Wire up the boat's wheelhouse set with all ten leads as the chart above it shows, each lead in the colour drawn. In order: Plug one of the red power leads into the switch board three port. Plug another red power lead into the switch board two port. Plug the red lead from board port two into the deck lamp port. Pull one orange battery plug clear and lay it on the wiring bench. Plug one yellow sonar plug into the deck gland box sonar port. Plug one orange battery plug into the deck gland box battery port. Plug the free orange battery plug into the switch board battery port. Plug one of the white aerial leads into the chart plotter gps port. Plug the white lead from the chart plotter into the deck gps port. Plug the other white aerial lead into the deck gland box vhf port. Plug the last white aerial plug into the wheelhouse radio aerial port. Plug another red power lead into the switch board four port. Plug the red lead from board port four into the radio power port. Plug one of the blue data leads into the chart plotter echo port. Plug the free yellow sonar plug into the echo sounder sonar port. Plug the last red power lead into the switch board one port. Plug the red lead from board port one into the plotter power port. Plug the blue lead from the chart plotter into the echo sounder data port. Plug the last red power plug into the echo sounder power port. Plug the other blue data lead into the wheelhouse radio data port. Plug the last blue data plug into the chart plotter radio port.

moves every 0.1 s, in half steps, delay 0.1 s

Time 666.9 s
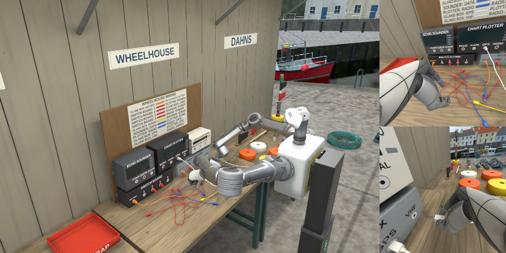C522 R547777747452577542566500575003t516537634i517562635m507549568r489547560e617683706 L505728585512591541596499474016t515472634i516426636m506453580r489457571e537653477

R484516518t502529488i505473487
Rt503532486i506470485
Rt503532486
Rt502524490i504477490m500500499r500501499
Rt501518493i503483493
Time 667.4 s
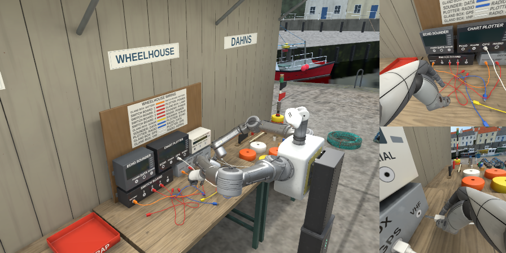C522 R544780749452577542566500575002t516537634i518562635m507549568r489547560e616686705 L505728585512591541596500473016t515472634i516426636m506453580r489457571e537653477

R499500504500502500500t501518493
R491500510499506498500t501518494
R485498514497510497500t501518494m500500501r500499501
R483498516497510497500t501518494
R485498516497508497500t501521492i502481492
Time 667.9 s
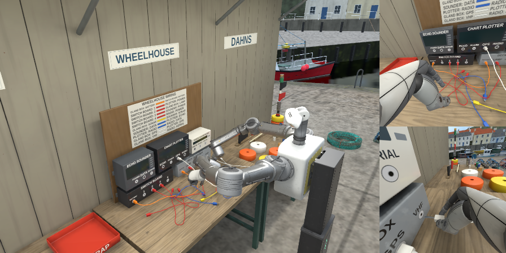C522 R541780752456578544570500571003t516537634i519562635m507549567r489547560e613690702 L505728585512591541596499474016t515472634i516426636m506453580r489457571e537653477

R488498511t502525490i503477490
R493498510t501519493i502483493
R496498507t501519494
R498498506t501519494
Rt501519494
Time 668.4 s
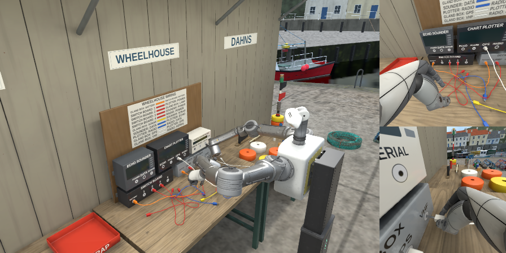C522 R539780755458579544571500570003t516537634i517562635m507549568r489546560e611692700 L505728585512591541596499473016t515472634i516426636m506453580r489457571e537653477

Rt501519493
R502496499t501519493
Rt501519493
Rt501518493
Rt501518493
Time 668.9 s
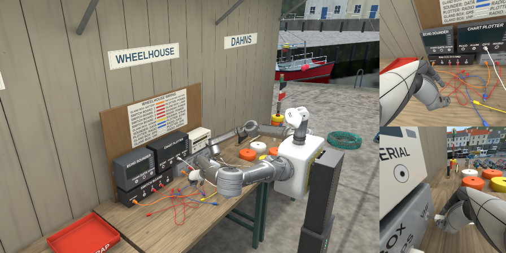C522 R538780755457579544571500570003t516537634i517562635m507549568r489546560e611693700 L505728585512591541596499473016t515472634i516426636m506453580r489457571e537653477

Rt501518493
Rt501518494
Rt501518494
Rt501518494
Rt501518493
Rt501518494i503483494
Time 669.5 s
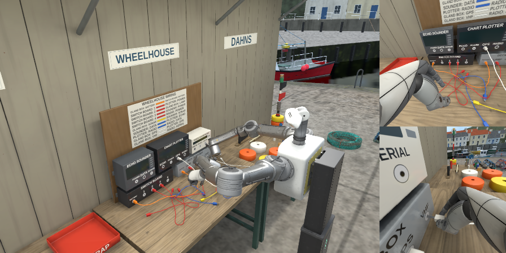C522 R538780755457579544571500570003t516537634i517562635m507549568r489546560e611693700 L505728585512591541596499473016t515472634i516426636m506453580r489457571e537653477

R499498502t501516495i503485495
R496498505t500515495i502486495
R494498506t500514496
R494498506t500512496i501487495
R496498507t500505499i501495499
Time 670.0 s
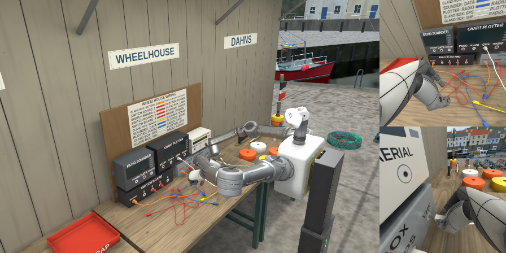C522 R537780756457579544571500570003t516537634i517563635m507549568r489546560e610694699 L505728585512591541596500473016t515472634i516426636m506453580r489457571e537653477

Rt500500499i501501500
Rt500499500
Ri501501500
Rt500499500
Rt500498500i500502500
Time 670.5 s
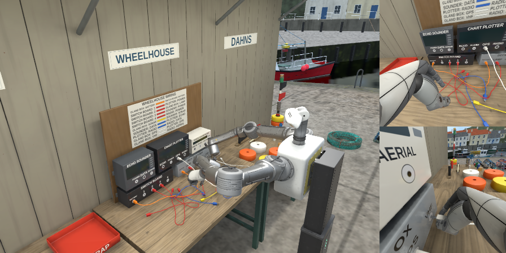C522 R536780757457579544571500570006t516535634i518565636m507549568r489546560e609694698 L505728585512591541596499474016t515472634i516426636m506453580r489457571e537653477

R504498499t499496500i499504500
Rt500498500
Rm500498503r500498504
Rm500499504r500499506
Rt500500501i499500500m500499508r500499507
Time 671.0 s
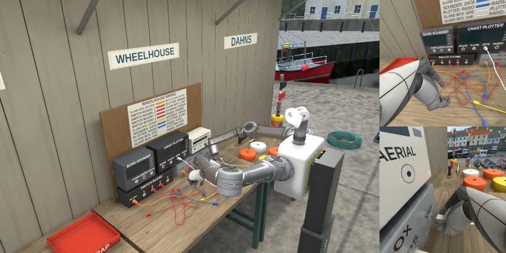C522 R536780757457579544571500570010t516533634i517569636m507548570r489545563e609695698 L505728585512591541596499474016t515472634i516426636m506453580r489457571e537653477

Ri499500500m500500504r500499506
R505498497t500499500m500497505r500499505
R507498496499498502500m500499504
R516498490501494502500m499500505r500499502
R522498484503492503500t500502500i500497500
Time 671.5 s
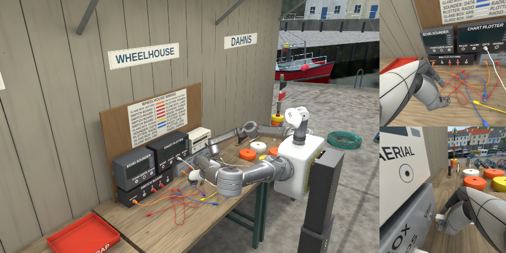C522 R537780755456579543570500571010t515532634i516570636m507546578r489544571e611693700 L505728585512591541596499473016t515472634i516426636m506453580r489457571e537653477

R522500482505492504500t501504500i501494500
R520500483503492505500i501494500
R514500490t501504500i501494499
R507498496t500503500i500494499
Rt500503500i500495500
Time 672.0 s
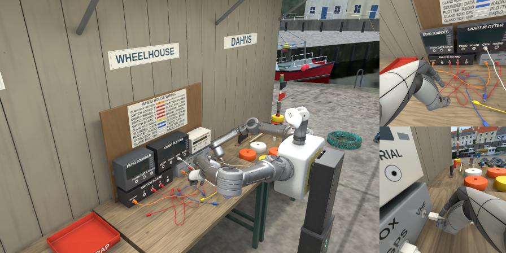C522 R541780752451576542566500575002t516536634i518563635m506547580r489543571e614689703 L505728585512591541596499473016t515472634i516426636m506453580r489457571e537653477

Rt500503500i500496500
Rt501504500i500501500
R502498501
R499498504t500499500i500498500
R496498507t500507497i502487496m500500499r500500499
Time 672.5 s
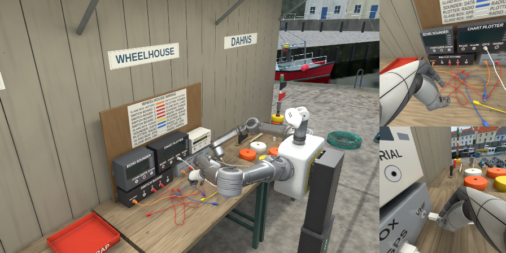C522 R541780752452577542566500575000t517540634i517562636m506547580r489543571e614689703 L505728585512591541596499473016t515472634i516426636m506453580r489457571e537653477

R491498510t501516494i503480493m501500496r500500497
R485498514t501517494
R483500516t502517494i504482492m500500497r500500497
R483500516t502518494i504481492m500500497r500500497
R480500519t502519493i504479491m500500497r500500497
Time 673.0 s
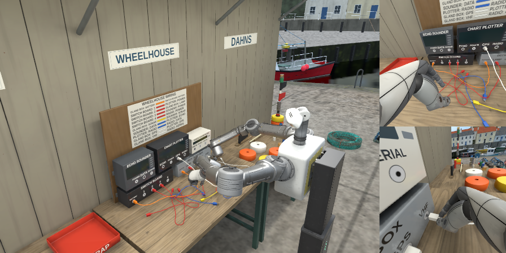C522 R539780755452577543567500574000t517541634i524556635m507547575r489543567e612692702 L506728585512591541596500473016t515472634i516426636m506453580r489457571e537653477

R481502515t502518493i497483492m500500497r500501497
R481502513t501514495i495489495m500500497
Rt501509497i502491497r500501499
Rt501510496i502490496m500501500
Rt500508497i501492497m500500501
R488508507t500504499i501495498r500500501
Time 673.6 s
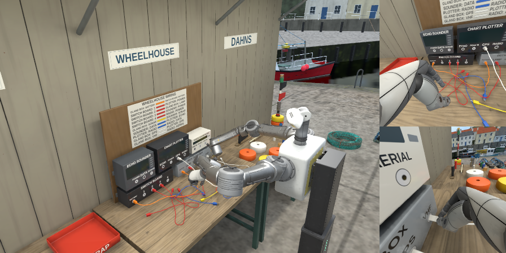C522 R537779756452577543567500574000t517542633i518555635m507548572r489544564e612693701 L506728585512591541596500473016t515472634i516426636m506453580r489457571e537653477

R493504502t499501500i500500499m500500502r500500502
R500500500t499493501i499509501m500500505r500499505
R502498499t497487501i498516501m500500506r500499506
Rt497485501i498517501m500500505
Rt498487500i499513500
